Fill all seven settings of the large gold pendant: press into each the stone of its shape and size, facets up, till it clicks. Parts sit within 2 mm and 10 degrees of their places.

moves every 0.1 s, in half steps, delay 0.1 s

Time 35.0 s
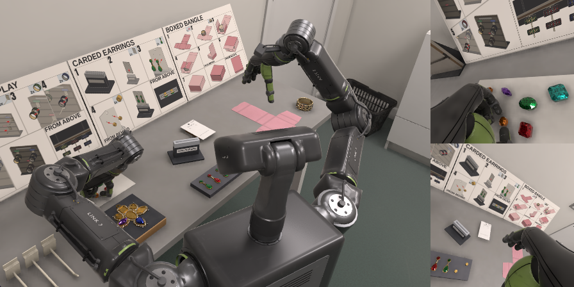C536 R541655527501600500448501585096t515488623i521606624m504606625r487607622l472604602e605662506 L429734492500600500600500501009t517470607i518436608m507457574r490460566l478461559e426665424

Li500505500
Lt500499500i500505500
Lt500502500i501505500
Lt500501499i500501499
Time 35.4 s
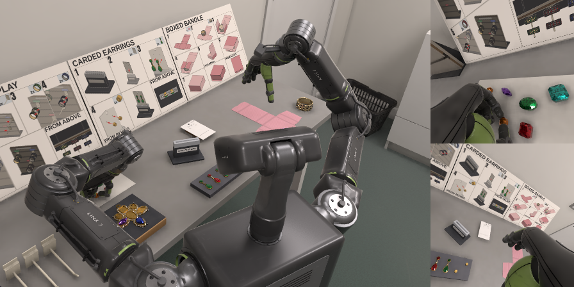C536 R541655527501600500448501585096t515488623i521606624m504606625r487607622l472604602e605662506 L429734492500600500600500501003t517468607i518442608m507457574r490460566l478461559e426665424

Lt501497498i501503498m500500498r500500498l501500499
Li500502498m500500497r500500497l501500498
Lt501495499i501503499l501500497
L499494497i501505498m500500497r500500497
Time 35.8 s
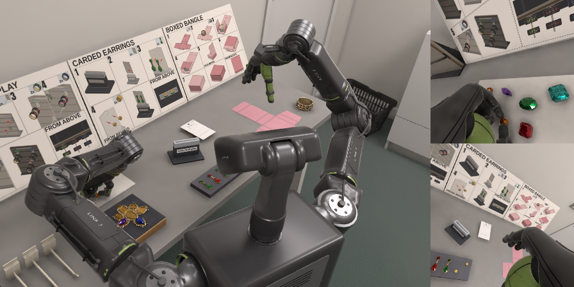C536 R541655527501600500448501585096t515488623i521606624m504606625r487607622l472604602e605662506 L429734492500600500600500501003t518467606i518442608m507457572r490460564l479461558e426665424

L499488497t500495498i501506497m500500497r500500497l500500498
L499478497t500494497i501507497m500500497r500500497l500500498
L501470496t500493496m500500497r500500497l500500498
L501474496t500492496i501508496m500500497r500500497l500499498
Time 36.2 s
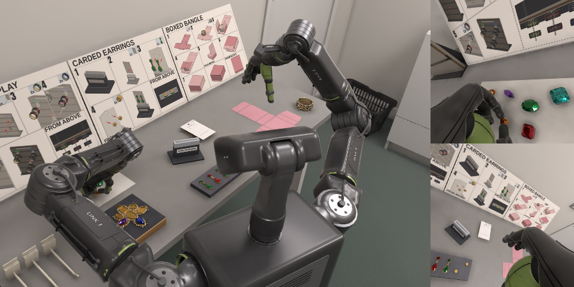C536 R541655527501600500448501585096t515488623i521606624m504606625r487607622l472604602e605662506 L429730492500600500600500501003t518467607i519442608m507457568r490460561l479461555e426663423

L499488497
Lt501492496i502509495m500500497r500499498l500499498
hold
hold
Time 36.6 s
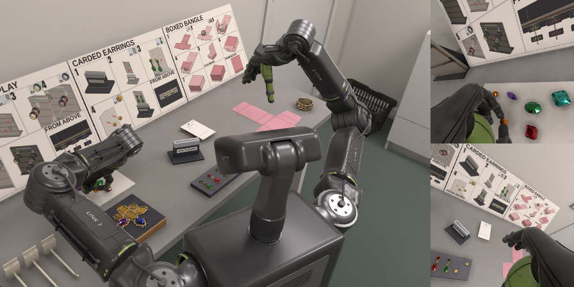C536 R541655527501600500448501585096t515488623i521606624m504606625r487607622l472604602e605662506 L429729492500600500600500501002t517467607i519442609m507457565r490459558l479460553e426663423

L506490489500496500500m500499498r499499498l500499499
L515482480500490500500
L527468465500480500500e505478497
L538460449500472500500e508468496
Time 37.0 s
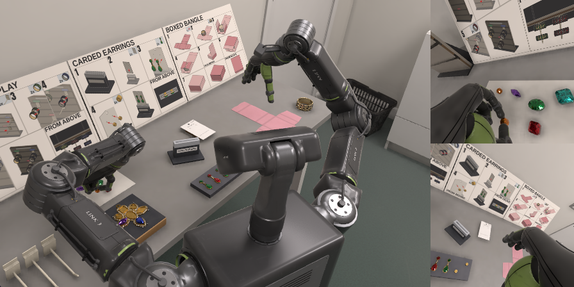C536 R541655527501600500448501585096t515488623i521606624m504606625r487607622l472604602e605662506 L431726489500600500600500506003t517467607i519442609m507456563r490458557l478459552e426662423

L552468433500464500500r500498499e516454497
L561482423498456499500e527442501
L561494425498456499500e531444502
L552502433498462499500e530454504
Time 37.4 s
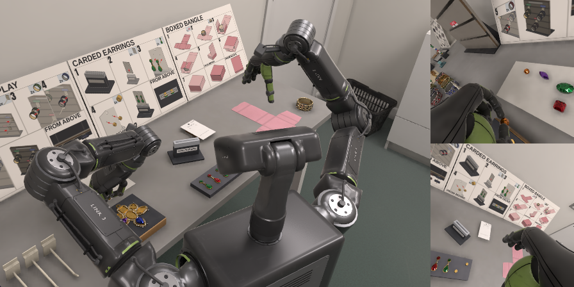C536 R541655527501600500448501585096t515488623i521606624m504606625r487607622l472604602e605662506 L443721475500600501594500534003t518467607i519442609m507456563r490457556l478459551e429652421

L535506451498474499500e522468503
L521506469498484499500e515482505
L509510484498492499500e509496505
L504512495
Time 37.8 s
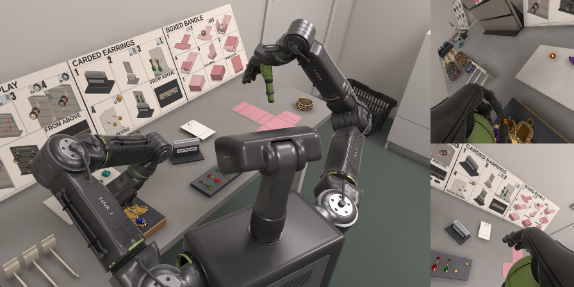C536 R541655527501600500448501585096t515488623i521606624m504606625r487607622l472604602e605661506 L450722466499600500586500550003t518467607i519442609m507456563r490457556l478459551e434644422

L501508498
hold
hold
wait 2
L499504497
